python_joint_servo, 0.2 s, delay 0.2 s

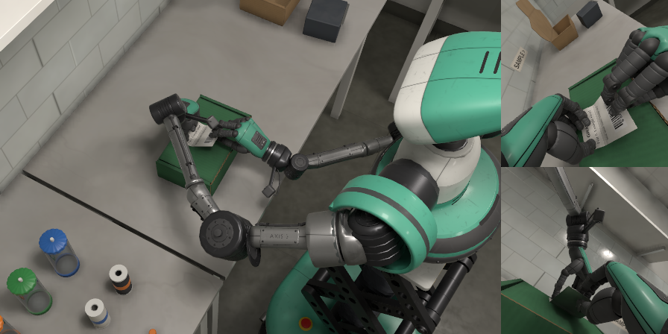R joints 19 9 -59 95 95 47 -85, 511 100 116, 88 19 -43, 42 9 90, 0, tips 15 39 124, 23 53 125, 6 54 125, -10 43 56, -22 42 51. L joints 66 33 -57 72 82 -71 -39, 582 127 93, -3 9 -100, -38 92 9, 23, tips 15 -27 124, 21 -64 125, 4 -65 125, -12 -67 122, -27 -69 109. Torso joints 284. Base. Camera -1 741 1321, 27 -44 -85, -79 -61 6
right.servo_j([0.337, 0.149, -1.026, 1.651, 1.664, 0.815, -1.491])
right.gripper.move(0.000)
right.move_thumb(0.015, 0.039, 0.124)
right.move_index(0.023, 0.053, 0.125)
right.move_middle(0.006, 0.054, 0.125)
right.move_ring(-0.010, 0.043, 0.056)
right.move_little(-0.022, 0.042, 0.051)
left.servo_j([1.148, 0.573, -1.003, 1.261, 1.425, -1.241, -0.685])
left.gripper.move(0.023)
left.move_thumb(0.015, -0.027, 0.124)
left.move_index(0.021, -0.064, 0.125)
left.move_middle(0.004, -0.065, 0.125)
left.move_ring(-0.012, -0.067, 0.122)
left.move_little(-0.027, -0.069, 0.109)
torso.move(0.284)
base.move(0.000, 0.000, 0.000)

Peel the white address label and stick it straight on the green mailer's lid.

right.servo_j([0.317, 0.187, -1.072, 1.665, 1.537, 0.873, -1.385])
right.gripper.move(0.023)
right.move_thumb(0.015, 0.026, 0.124)
right.move_index(0.024, 0.064, 0.125)
right.move_middle(0.006, 0.065, 0.125)
right.move_ring(-0.010, 0.041, 0.062)
right.move_little(-0.022, 0.041, 0.055)
left.servo_j([1.145, 0.576, -1.006, 1.264, 1.423, -1.243, -0.685])
left.gripper.move(0.025)
left.move_index(0.021, -0.068, 0.126)
left.move_middle(0.004, -0.067, 0.126)
